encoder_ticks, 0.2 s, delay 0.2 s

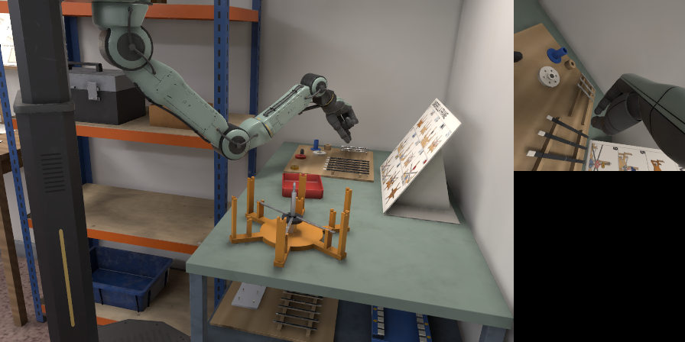R joints -4 41 83 4 -73 -43, 853 53 100, 38 -32 -87, 77 62 11, 0, tips 20 43 148, 22 69 150, 8 52 89, -13 48 80. Torso joints 539. Base. Camera -109 -1154 470, 42 85 -32, 90 -43 3
2008,2518,2993,2096,1215,1555,0,20,43,148,22,69,150,8,52,89,-13,48,80,539,0,0,2048

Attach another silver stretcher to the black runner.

1982,2612,2749,2146,1370,1497,0,20,43,148,21,70,150,8,53,89,-13,49,79,539,0,0,2048
